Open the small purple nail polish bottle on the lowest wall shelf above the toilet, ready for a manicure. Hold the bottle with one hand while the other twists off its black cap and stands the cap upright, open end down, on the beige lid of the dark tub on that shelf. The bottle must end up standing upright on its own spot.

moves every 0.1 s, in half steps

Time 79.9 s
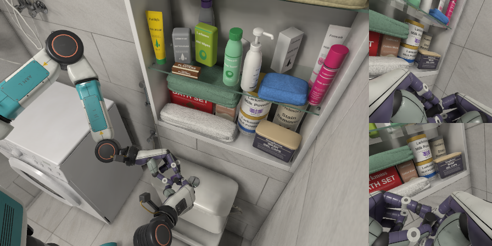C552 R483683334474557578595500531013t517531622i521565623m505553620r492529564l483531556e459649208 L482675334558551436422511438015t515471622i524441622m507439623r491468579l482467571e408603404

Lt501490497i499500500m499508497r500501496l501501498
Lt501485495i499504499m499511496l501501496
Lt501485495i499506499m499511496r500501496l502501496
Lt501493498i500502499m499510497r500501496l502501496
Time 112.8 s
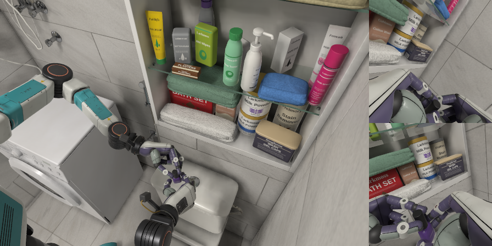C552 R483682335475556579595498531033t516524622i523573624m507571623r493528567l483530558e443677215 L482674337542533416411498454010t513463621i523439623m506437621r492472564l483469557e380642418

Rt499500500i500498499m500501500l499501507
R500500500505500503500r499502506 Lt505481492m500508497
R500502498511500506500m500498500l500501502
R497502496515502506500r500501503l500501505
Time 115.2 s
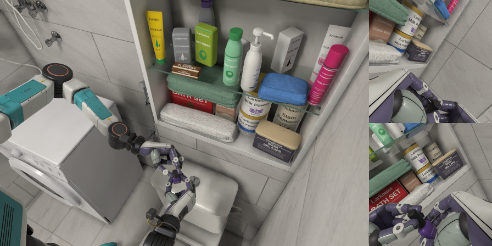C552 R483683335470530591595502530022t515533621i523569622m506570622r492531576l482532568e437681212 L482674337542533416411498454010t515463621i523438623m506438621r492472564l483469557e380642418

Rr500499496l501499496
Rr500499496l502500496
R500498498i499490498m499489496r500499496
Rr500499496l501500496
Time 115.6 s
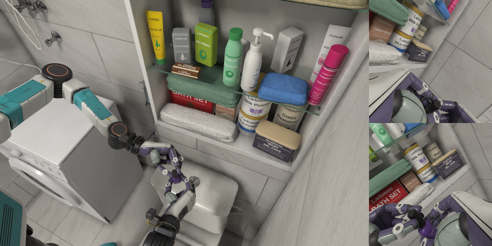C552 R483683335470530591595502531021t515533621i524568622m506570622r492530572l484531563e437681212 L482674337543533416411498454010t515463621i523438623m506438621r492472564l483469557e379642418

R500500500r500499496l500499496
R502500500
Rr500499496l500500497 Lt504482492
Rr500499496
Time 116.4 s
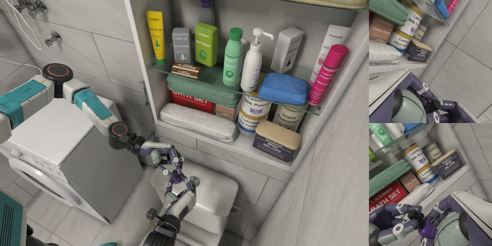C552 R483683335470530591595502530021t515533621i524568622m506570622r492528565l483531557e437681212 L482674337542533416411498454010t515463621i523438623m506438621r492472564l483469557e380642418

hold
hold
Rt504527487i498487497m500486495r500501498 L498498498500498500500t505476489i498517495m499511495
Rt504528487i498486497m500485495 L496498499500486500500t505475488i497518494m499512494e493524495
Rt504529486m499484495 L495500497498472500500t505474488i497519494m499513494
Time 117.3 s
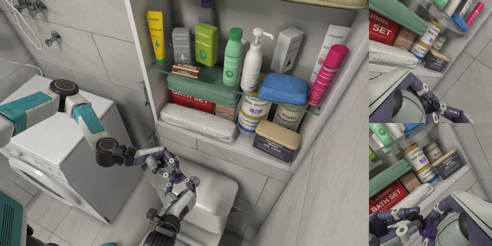C552 R483683335470530591595502531020t512534621i523567623m506571623r492529564l483531557e438681212 L482674337568533435432497427009t512463621i524441622m505438621r492472564l483469557e380656412

L497498496498478498500
L498498498500490500500t509473487i497516494m500514493
hold
Rt508527487
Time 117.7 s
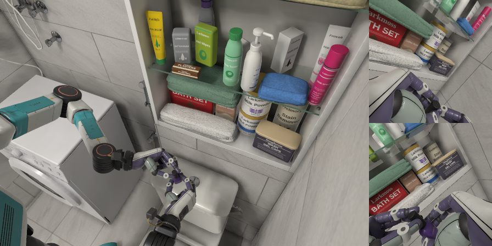C552 R483683335470530591595502531020t513534621i523568623m506571623r492529564l483531557e438681212 L482674337573533440437497422009t513462621i525439622m505437622r492472564l483469557e381660410

L500498500500498500500
L498498498498484498500t508475488i496518494e505532479
L497498496498470498500e512562456
L495500495498464498500e518574441
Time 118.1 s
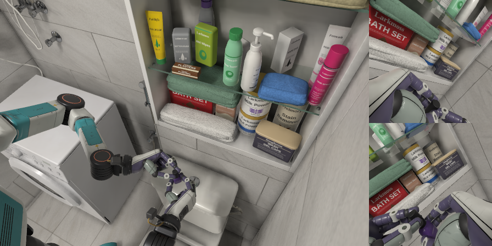C552 R483683335470530590595502531020t514534621i523568623m506571623r492529564l483531557e438681212 L482674337581532450448497415009t513461620i524439623m505436622r492472564l483469557e383667405

L495500495498462498500t509476489i497520493m500516492e520572432
L497500494498460498500
L497498494498464498500
L497498496498476500500
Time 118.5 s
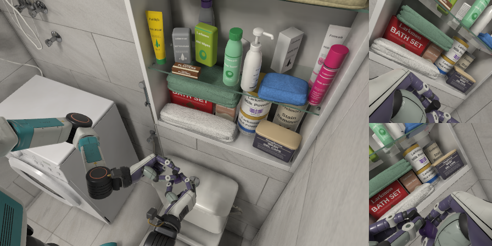C552 R483683335470530590595502531020t513534621i523568623m506570623r492529564l483531557e438681212 L482674336591530471471495404009t514462621i525439623m505436622r492472564l483469557e388680392

hold
hold
hold
L497498494500488498500t507473487i495518494e506522469
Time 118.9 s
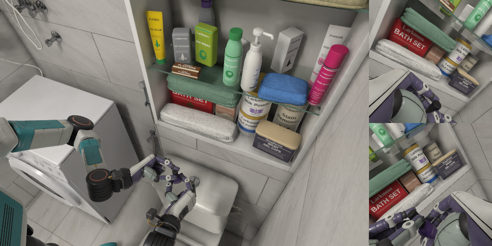C552 R483683335470530591595502531020t515533621i523568623m505569623r492529564l483531557e438681212 L482674337592531475475495403009t515463622i525440622m504439621r492472564l483469557e389681390

L497498494500474498500e509542438
L497498492498470498500e511548424
L497498492498470498500e510544420
L497498494498470500500e508538418
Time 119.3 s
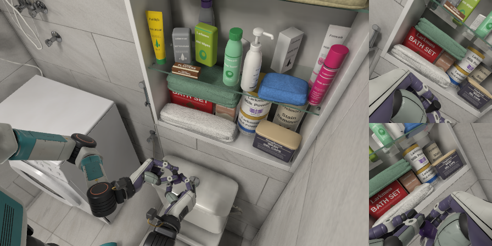C552 R483683335470530591595502530020t515533621i523567622m505569623r492529564l483531557e437682212 L482674336595530495497494400009t515463622i523440622m504439621r492472564l483469557e391690375

L497498492498470500500e509530422
Le505518451
L497500496500494498500
hold
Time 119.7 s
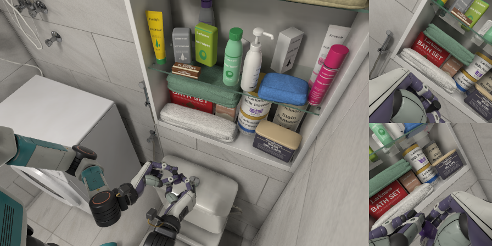C552 R483683335470530591595502530020t514533621i523567622m505569623r492529564l483531557e437681212 L482674336595529506508494401009t515464622i523440622m504439621r492472564l483469557e392694364

hold
Lt504479491i498514496m501509496
Lt501493498i499505499m501503499r500500499
Lt500501500i500499500m500499500r500500501
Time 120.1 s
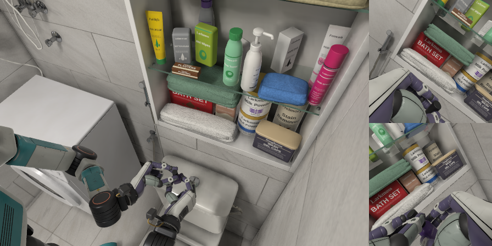C552 R483683335470530591595502530020t514533621i523567622m505569623r492529564l483531557e437681212 L482674336596529506508494401011t514465622i523440622m505439621r492472564l483469557e392694364

Lr499500500
Lt501500499i500499500r500500499
Lt501500499i500499500m499499499r500500499
Lt501502500i500497500m499497500
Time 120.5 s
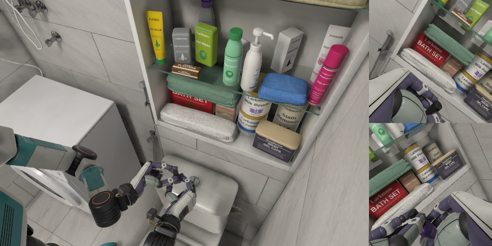C552 R483683335470530591595502530020t515533621i523568622m505569623r492529564l483531557e437682212 L482674336596529506508493401014t515466622i523437623m504437621r492472564l483469557e392694364

Lt500509500i500492500m500491501r500500503l500500504
Lt500509500i500491500m501490502r500501505
Li500495500m502492502r499498508l500500507
Rt503528487i499484496m501485494 Lm502497501r499499506l500499509
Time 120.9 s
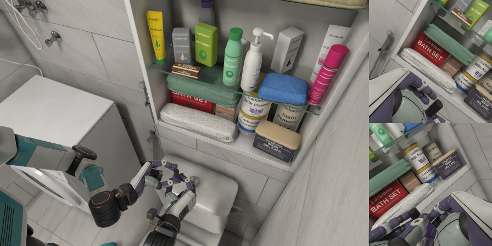C552 R483683335470530591595502530020t516533621i523568622m505568623r492529564l483531557e437682212 L481674336596529506508493401032t515475622i523429623m505427623r492471571l483469562e392694364

Ll500499506
L500498500500502502500m501502500r500499503l499498504
L498494498506510511500r500499503l500499502e494502501
L496488499509520521500m500503500l500499502e489502506
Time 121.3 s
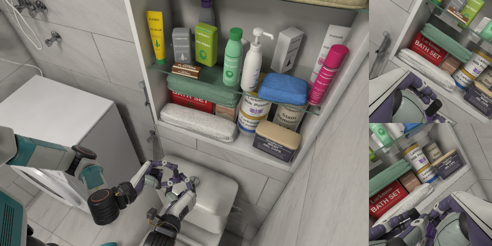C552 R483683335470530591595502530020t516533621i524568623m507568623r492529564l483531557e437681212 L481674336594535501503496400031t515475622i523430623m506428623r492470576l482467567e391694364

L498484502510536537500r500499502
Rt502528487 L503480508510550553500r500499502l500500502
L507478509518562564500l500500503
L509478505527570571500e562428564
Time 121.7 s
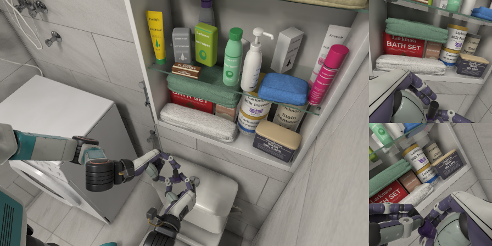C552 R483683335470530591595502530020t516533621i524568623m507569623r492529564l483531557e437681212 L481671336566570475464501407030t515475622i523430623m506430623r492469578l482467570e395689373

L510478501539574569500e574408566
L510480499548576562500e572404552
L507482495552580551500
L505484495552586539500
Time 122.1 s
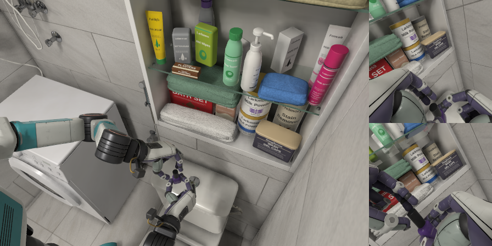C552 R483683335471530591595502530020t516533621i524567623m507569623r492529564l483531557e437681212 L482668335515597483417503444030t515475622i523430623m506430623r492469579l482468570e410669384

L504490497544592522500
L502492500529598508500
L498496500516600502500
L498498500506600499500
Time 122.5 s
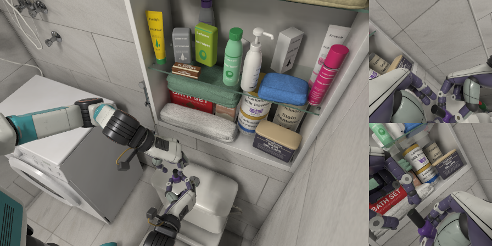C552 R483683335470530591595502530020t516533621i524567623m507569623r492529564l483531557e438681212 L481667336502600499401502516030t515475622i523430623m506430623r492469579l482468570e409660393

L500500500502602498500
R500498498 L502500500501602496500
L502502500502600498500
L502502500502600498500
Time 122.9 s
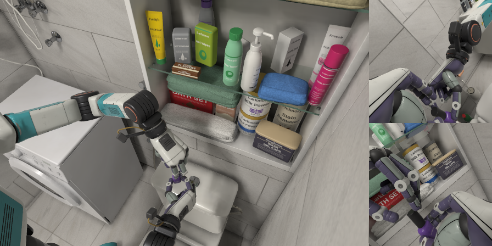C552 R483683335470530591595502530020t516533621i524567623m507569623r492529564l483531557e438681212 L482667336503600499440502580030t515475622i523430623m506430623r492469579l482468570e407656398

L502500500502602498500
L500500500502602500500
L500500498502602500500
L500500498504602497500
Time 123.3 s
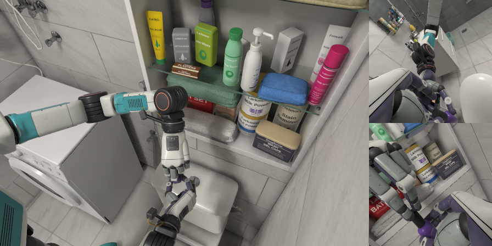C552 R483683335470530591595502530020t516533621i524567623m507569623r492529564l483531557e437681212 L482667336503600498513502599030t515475622i523430623m506430623r492469579l482468570e417650391

Rt502527488i498485496 L500500498504602497500e558436457
L499500496504602497500e555408464
L500498500504600497500e549400460
L500498500504600497500e547406449
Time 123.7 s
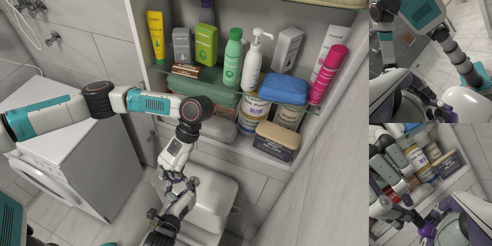C552 R483683335470530591595502530020t515532621i524567622m507569623r492529564l483531557e437681212 L482667336503600497579499562030t515475622i523430623m506430623r492469579l482467570e429633381

L500498500506600497500e538412444
L500498498506600497500e530410443
L500500498504600497500e522414446
L500500500504594497500e512436458
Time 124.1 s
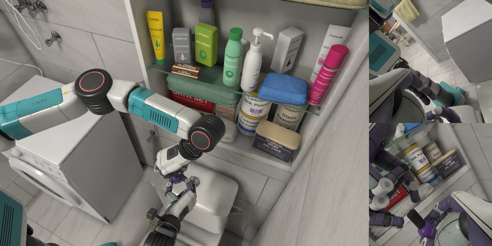C552 R483683335470530591595502530020t515532621i524567622m507569623r492529564l483531557e437681212 L483667336504600498599496491030t515475622i523430623m506430623r492469579l482467570e436614369

L498500500502558500500
R498498500 L496498501500520500500
L498500500500504500500
R500500500
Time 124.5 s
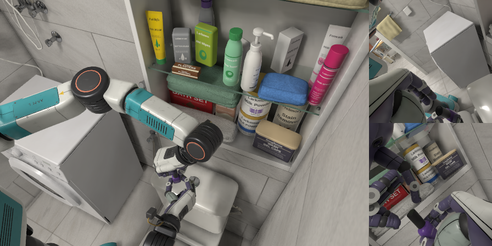C552 R483683335470530591595502530020t515532621i524567622m507569623r492529564l483531557e437681212 L482667336503600498596496473030t515475622i523430623m506430623r492469579l482467570e436610367

R500500498 L502500498e503494493
hold
R500498500
L498502500
